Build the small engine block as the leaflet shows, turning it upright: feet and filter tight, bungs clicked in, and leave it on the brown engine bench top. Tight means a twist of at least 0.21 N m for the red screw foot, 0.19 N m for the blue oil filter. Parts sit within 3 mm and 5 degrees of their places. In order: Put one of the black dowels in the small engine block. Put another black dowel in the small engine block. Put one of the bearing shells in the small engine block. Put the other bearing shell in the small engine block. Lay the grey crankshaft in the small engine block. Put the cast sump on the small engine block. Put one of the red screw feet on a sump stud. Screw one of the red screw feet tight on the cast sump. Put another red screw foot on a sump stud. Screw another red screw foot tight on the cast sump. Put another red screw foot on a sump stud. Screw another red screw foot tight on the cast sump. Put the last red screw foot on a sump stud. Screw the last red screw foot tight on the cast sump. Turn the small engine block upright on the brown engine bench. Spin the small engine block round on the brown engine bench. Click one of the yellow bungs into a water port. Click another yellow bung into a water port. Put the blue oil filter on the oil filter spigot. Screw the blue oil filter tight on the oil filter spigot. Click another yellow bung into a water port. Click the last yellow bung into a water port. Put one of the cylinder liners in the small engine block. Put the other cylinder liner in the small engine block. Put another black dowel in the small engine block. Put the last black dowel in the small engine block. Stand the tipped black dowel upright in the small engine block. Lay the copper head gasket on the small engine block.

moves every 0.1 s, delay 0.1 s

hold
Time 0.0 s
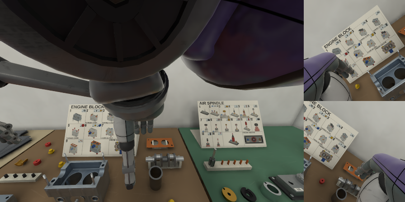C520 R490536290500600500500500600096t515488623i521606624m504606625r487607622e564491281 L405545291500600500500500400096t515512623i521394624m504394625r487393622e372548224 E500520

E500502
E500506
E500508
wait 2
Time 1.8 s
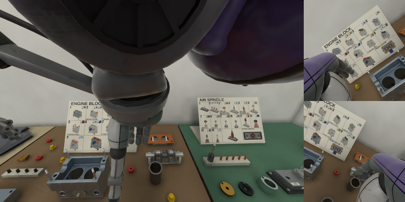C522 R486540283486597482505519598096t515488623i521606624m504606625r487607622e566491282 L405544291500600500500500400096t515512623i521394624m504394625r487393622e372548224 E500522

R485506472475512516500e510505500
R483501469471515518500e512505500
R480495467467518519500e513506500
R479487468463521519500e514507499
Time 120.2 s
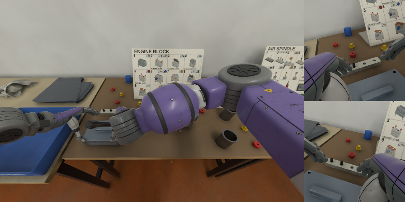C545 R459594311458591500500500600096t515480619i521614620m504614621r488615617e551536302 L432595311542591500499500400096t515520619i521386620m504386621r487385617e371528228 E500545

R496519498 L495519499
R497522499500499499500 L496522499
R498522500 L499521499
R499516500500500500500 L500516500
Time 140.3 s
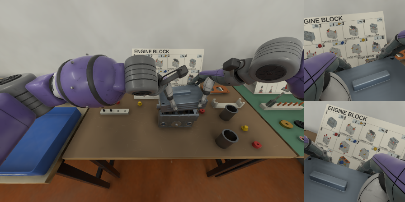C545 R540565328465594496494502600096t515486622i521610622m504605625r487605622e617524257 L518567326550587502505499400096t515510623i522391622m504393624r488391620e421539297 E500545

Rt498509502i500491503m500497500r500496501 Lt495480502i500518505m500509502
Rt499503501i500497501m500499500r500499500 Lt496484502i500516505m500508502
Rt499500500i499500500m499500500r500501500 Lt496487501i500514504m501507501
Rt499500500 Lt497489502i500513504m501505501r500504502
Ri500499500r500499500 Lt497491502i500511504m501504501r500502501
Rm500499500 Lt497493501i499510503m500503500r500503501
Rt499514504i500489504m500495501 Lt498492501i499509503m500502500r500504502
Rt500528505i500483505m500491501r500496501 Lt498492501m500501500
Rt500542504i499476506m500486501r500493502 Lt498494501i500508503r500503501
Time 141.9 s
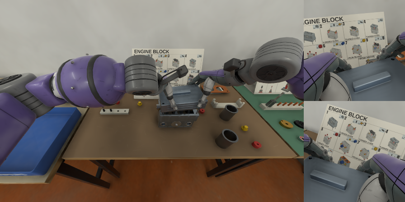C545 R540565328465594496493502600096t516487622i521609623m504605625r487605621e617524257 L518567326550587503506500400096t516510623i522393623m504395624r488393621e421539297 E500545

Rt497511503i499494503m501496501r500498501 Lt499475503i499517504m500506501
Rt497509502 Lt498483502i499513503m500504500r500506502
Rt498508502i499493502m501497500 Lt497491501i500509503m500502500r500505502
Rt498507502i499493503m500498500r501500500 Lt497494501i500507502m500501500
Rt498516504i499488504m500496500r501499500 Lr500503501
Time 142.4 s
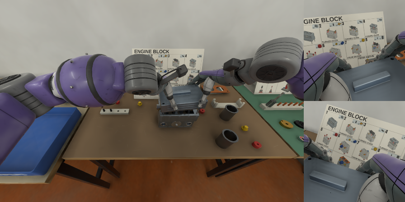C545 R540565328465594497494501600096t516485622i521612622m504604625r487605622e617524257 L518567326550587502505499400096t517511623i522391622m504393624r488392621e421539297 E500545

Rt499528505i499482506m500492501r501497501
Rt499536505i499478506m500490501r500496501 Lt496493501i500509503
Lt496492501
Rm500490501
Rt499535504m500489501r500495501
Rt498526504i499485504m501492501r500497501 Lt497494501i499508503
Rt498518503i499490503m501494500r500498500 Lt497495501i499507503m500501500r501503501
Rt498513503i499492503m501495500r500499500 Lt497496501
Rt498509502i499494502m500496500 Lm501500500r500502501
Rt498506502i499494503m500496501 Lt498496501i500508503m500499500
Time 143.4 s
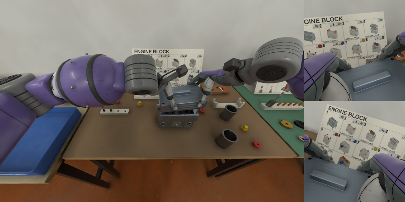C545 R540565328465594496493501600096t516488623i521610622m504605625r488606621e617524257 L518567326550587502505499400096t516512623i522390622m504393624r488392621e421539297 E500545

Rt498505502i499493503m500497501 Lt498496500i500507502
Rt498505501i499494502m500498500 Lt498494501i500509502r500503501
Rt498508502 Lt498482503i499515504m500504500r500504501
Rt498512503i499494502m500498500 Lt498469503i499521504m500508500r500507502
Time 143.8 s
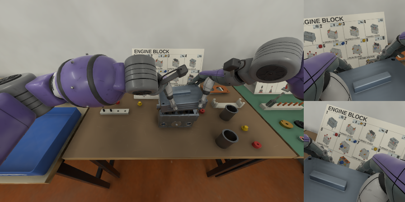C545 R540565328465594496493501600096t516481620i521611622m504605625r488605622e617524257 L518567327550587503506500400096t516512622i522393623m504392624r488393621e421539297 E500545

Rt498514505 Lt499465503i499522504m500509501r500509502
Rt498513505m500497501 Lt499463503i499525505m500510502r500509502
Rt499514505m500496501 Lt499463503
Rt499510503 Li499523505r500508502
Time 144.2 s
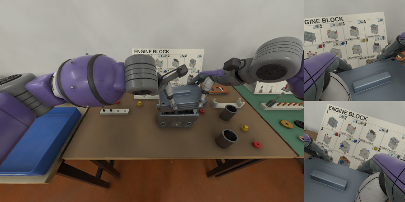C545 R540565328465594496493502600096t516484621i521610622m504606625r488606621e617524257 L518567327550587503506500400096t516510622i522395623m504396624r488395621e421539297 E500545

Rt498510503
Lt498464503i499522505m500508501
L501503500t497473504i499518505m500505501r500506501
Lt497483504i499513504m500502501r501505501
Lt497489502i499510503m501500500r501503501
Lt497492502i499509503m501499500
Lt498492502i499507502m501498499r500502501
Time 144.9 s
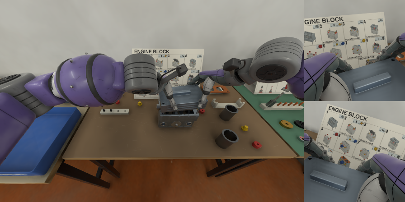C545 R540565328465594496493502600096t516485622i521610622m504605625r488606621e617524257 L518566327550587502506499400096t515514622i522391623m505394625r488395621e421539297 E500545

Lt498494502i500506502r500501501
Lt499495502i500505502m499499500r500501500
Lt498491502i500507502m499501500
Lt498488503r500501500
Lt498490503i499507502m500501500
Lr500502501
hold
Lr500502501
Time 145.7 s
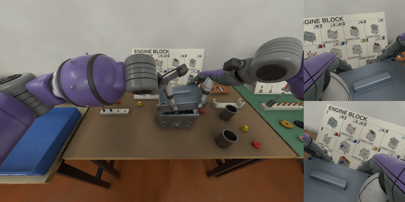C545 R540565328465594496493502600096t516485622i521610622m504605625r488606621e617524257 L518566327550587502506499400096t515516622i521392623m504394625r488394621e421539297 E500545

Lr500501500
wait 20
Ri500496502r500497501
hold
hold
hold
hold
hold
hold
hold
hold
hold
Rm500497500r500498500
hold
Ri499493502
hold
hold
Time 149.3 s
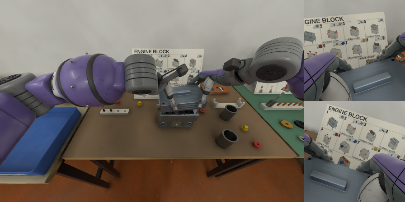C545 R540565328465594496493501600096t516485622i521611622m504605625r488605621e617524257 L518566327550587502506499400096t515516622i521392623m504394625r488394621e421539297 E500545

Rt498510503i500497502r500497501
hold
Lt499490503i500504502
Ri499495502
hold
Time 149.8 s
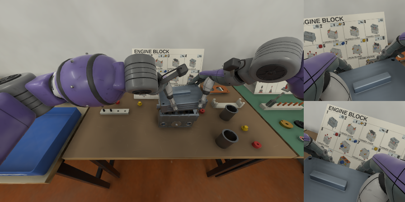C545 R540565328465594496493502600096t516484622i521611622m504605625r488605621e617524257 L518566327550587502506499400096t515516622i521391623m504394625r488394621e421539297 E500545

R501503500500500501500 L501502500i500508503
R501502500500500503500 L502500500500500503500e504493503
R502502500500501504500 L502498500500500504500
R502501500500501504500 L503496500501500505500
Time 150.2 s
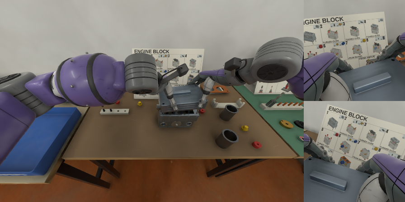C545 R540564328463593496493502600096t516484622i521611622m504605625r487605621e618524256 L518566326548588502506499400096t515515622i522390622m504394625r488394621e422536298 E500545

R502500500500500504500 L503494500500500504500
R502498500501500504500 L502493500500500503500t502490503i500508503r499502501
R502496501t498511503i499494502r501497501 L501493501500500502500
R502495502500501501500t498512503i499493502m501496501 L501494502500501502500t503488504i500508503m500503501
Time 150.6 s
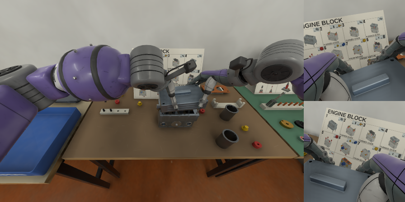C545 R540564328458591496493501600096t516485622i521611622m504605625r487605621e618525254 L519564326543590503506500400096t513513623i522393624m504394625r487395621e424534299 E500545

R501495502500502501500t498513503m501495501 L500495503500502501500t502487503i500508502
R501497503 L500497505500502500500t502486503m500504501r501502500
R501498504501502500500t498513503i500496502m500494501r500495501 L501499506500502500500t502485504i499507502
R502499504500503500500 L501499507500503500500t501484504
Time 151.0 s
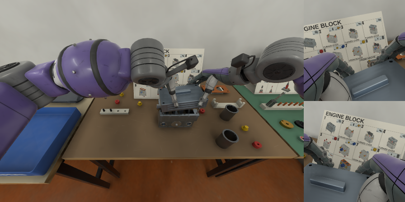C545 R540563328457590497495501600096t516488623i520607623m504605625r488605622e618524255 L519562327542591502504500400096t515512623i521396625m504395625r487396622e425533299 E500545

R502500504500503500500t497515503i500495502m500493500 L501499508t502482504i500507502r500502500
Rt498517503i499494502 L500500507500501499500t502479505r500502500
Rt498518504i499494502r500495501 Lt502477505r500503500
Rt498519504i499493502m500493501 Lt502476505m500502501
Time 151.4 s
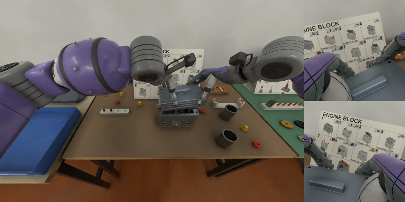C545 R540562330457590498498501600096t516488623i521607624m504604625r488605622e618524256 L519562329543590500501500400096t514513623i521399625m504397626r487398622e424533299 E500545

Lt502475505i500506502m500503501r500503501
Rt498517503i500495501 Lt502474505
Rt497518503 Lt502473505i500507502m500504500r500504501
R502501502 Lt502472505i500508502r500503501
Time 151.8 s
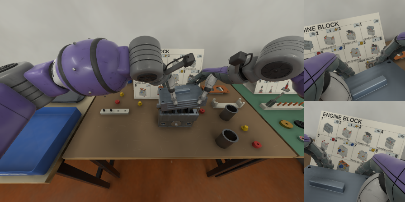C545 R540562330457590498498502600096t516488623i521606624m504605626r488605622e618524256 L519562329543590500500500400096t515513623i521398626m504397626r487398622e424533299 E500545

Ri499495502r501494501 Lt502471505m500505500
Lt502470505
hold
Rt497515503i499495501 Lt502469505
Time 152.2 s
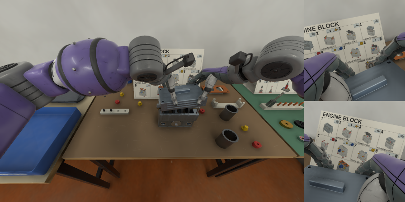C545 R540562330457590498498501600096t516489623i521607624m504605626r488605622e618524256 L519562329543590500500500400096t515512623i521399626m503397626r487398622e424533299 E500545

Rt497514503i500496501 Lt502468505i500508502m501505501
Rt497513503i500497501m500493500 Lt502467505m501506501r500504501
Rt497514503
Rt497517503i499496501
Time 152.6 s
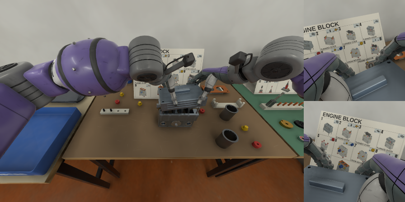C545 R540562330457590498498502600096t516488623i521607624m504604626r488604622e618524256 L519562329543590500500500400096t515512623i521400626m504397626r487398622e424533299 E500545

Lt502469505i500507502
hold
Rt497514503i500497501 Li500506501r501504501
Lt502470504i500505501
Lt502470505
Li499502501
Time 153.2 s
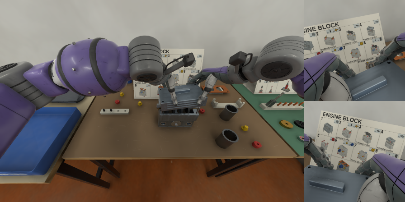C545 R540562330457590498498502600096t516488623i521607623m504605625r488605622e618524256 L519562329543590501500500400096t515512623i521402627m504397626r487398623e424533299 E500545

Lt503464504i499505501m500508500
Lt503462504i499506501r500504501
Lt503463504
Lt502466504
Lt502467504i499506501r501505501
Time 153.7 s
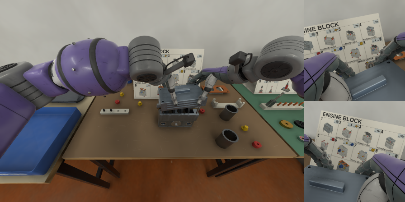C545 R540562330457590498498502600096t516489623i521607624m504605626r488605622e618524256 L519562329543590500500500400096t515511623i521400626m503397626r487398623e424533299 E500545

Lt502468504i499505501
Rt497515503m500493501r500493502
hold
Lt502469504i499504501m501508501
Lt502470504
hold
Rt497516503r500494502 Lt502469504
Ri500496501 Lt502468504
Rm500492501
Lm501509501r501506501
Lt502467504
Rt497517503i499496502m500491501 Li499505501
hold
Rr501493502
Rt497516503
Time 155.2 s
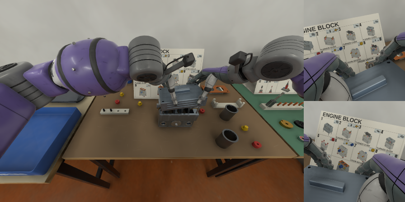C545 R540562330457590498498501600096t516489623i521607624m504605626r487605622e618524256 L519562329543590500500500400096t515511623i521401626m503397626r487398623e424533299 E500545

Rt497514503m500492500r501494501
Ri500496501
Rt496514503
Ri500497501m500493501r501496501 Lt502468504
Rt496514503m500494501 Lr501507501
Rt497513503i499498501r500497501
hold
Rt497514503r500496501
Rt497515503m500493500
Rt497516503i500496501r501495501
Rt497515503
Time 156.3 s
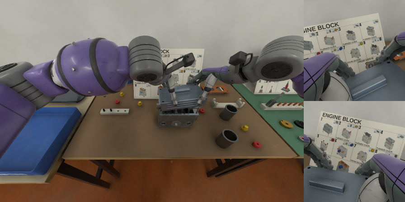C545 R540562330457590498498501600096t516489623i521607624m504605626r488605622e618524256 L519562329543590500500500400096t515511623i521401626m503397626r487398623e424533299 E500545

hold
Rm500492501
Rt497515503i499496501
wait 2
Rt497517503m500491501r500494501
Rt497518503i499496502
hold
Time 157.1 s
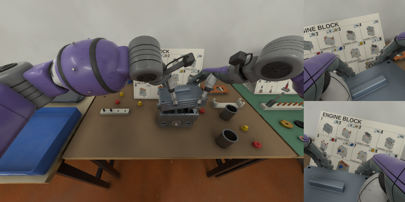C545 R540562330457590498498501600096t516489623i521606624m504605626r488605622e618524256 L519562329543590500500500400096t515511623i521401626m503397626r487398623e424533299 E500545

Rt497517503r501493502
Rt497515503 Lm502509501
Rt497513503m500492501r501494502
Ri500496501
Rt496514503i500497501r500495501
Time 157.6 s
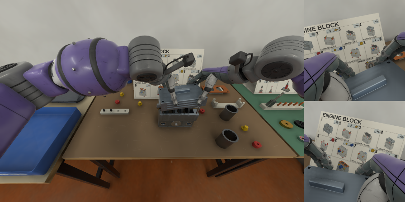C545 R540562330457590498498501600096t516488623i521607624m504604626r488605622e618524256 L519562329543590500500500400096t515511623i521401626m504397627r487398623e424533299 E500545

Rt496515503 Lm501510501r500507502
Rt496518503i499496501
Rt497518503m500491500
Lr501506501
Rt497516503r501494502
Lt501467504
hold
Rt496515503m500492501
Lt501468504
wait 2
Lt501467504
Rt496517503m500491501
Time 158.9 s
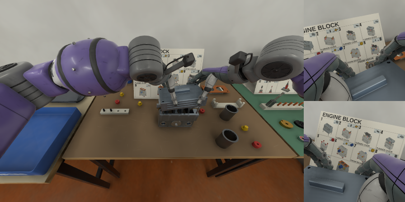C545 R540562330457590498498501600096t516488623i521606624m504605626r488605623e618524256 L519562329543590500500500400096t515512623i521401626m503397627r487399623e424533299 E500545

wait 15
Lt502468504
hold
hold
hold
hold
hold
Lm500510501
hold
hold
Lm501510501
hold
hold
hold
hold
hold
hold
hold
hold
Lt501467504
hold
hold
hold
Rt498512503i500497501m499493501r500495501 Lt501476504i500503501m501508501r500504501
Rt499504501i500499500m500498500r500498500 Lt500492502i500501500m500503500r500501500
Rt500499500i500501500m500501500r500501500 Lt500501500i500499500m500499500r500499500
Ri500502499m500502499r500502499 Lm500498499r500498500
Rt499500500i500502499m500503499r500503499 Lt500500499i500497500m500496499r500497499
Rt499500500i500503498m500503499r500503498 Lt500499499i500498499m500496498r500497499
Rt498497499i500508495m500506497r500506497 Lt500503498i500493497m500493497r500493497
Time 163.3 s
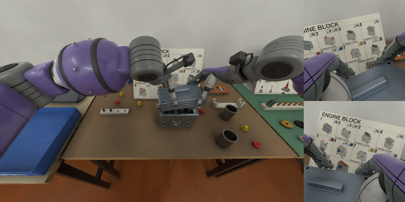C545 R540562330457590498498501600096t518485622i521607624m504606625r488607622e618524255 L519562329543590500501500400096t514517621i521399626m503396626r487397623e424533299 E500545

Rt497489493i500515490m500511493r500508495 Lt500508495i500484492m500488493r501491495
Rt495490493i500517488m500508495r500508495 Lt500511494i500483492r501492495
Rt498494495i500510493r500504497 Lt498507495i500486492m501493495r500491495
Rt500501500i500499500r500502499 Lt500501499r500493496
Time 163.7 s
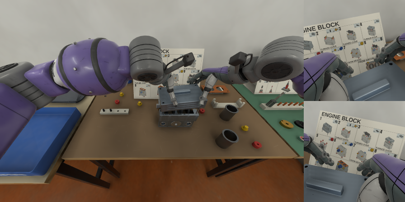C545 R540562330457590498498501600096t514474616i521621614m504617619r488616616e618524255 L519562330543590500501500400096t515526616i521388622m503384619r488387618e424533298 E500545

Rt502503501i500494504 Lt501498501i500496496
Ri500493504 Li500498498
Rt501502500
Rt501501500
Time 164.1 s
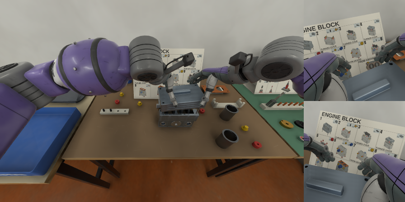C545 R540562330457590498498501600096t515477617i521617617m504617619r488617616e618524255 L519562330543590500501500400096t515525616i521382617m504382618r487381614e424533299 E500545

R499502499500499498500
R499503498501498497500t501500500
R499504498501498497500 L498498500
R499504498501498496500 L496496500
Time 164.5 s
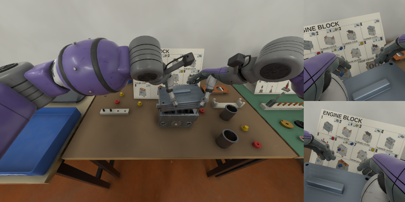C545 R540563329460591498497501600096t516478617i521616618m504617619r488617616e618524256 L519562330543590500501500400096t515525616i521382617m504382618r487381614e424533298 E500545

R498504498500498496500t499500500 L492491500
R498503498500498497500e500495502 L489488500
Re500495500 L487486499
R500501499500499499500 L487486500
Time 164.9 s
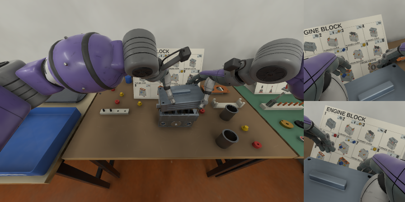C545 R540565328464593498494500600096t516478617i521616618m504617619r488617616e617523257 L515558330543590500501500400096t515525616i521382617m504382618r487381614e420531297 E500545

L491490500
L495494500
L498497500
L499499500
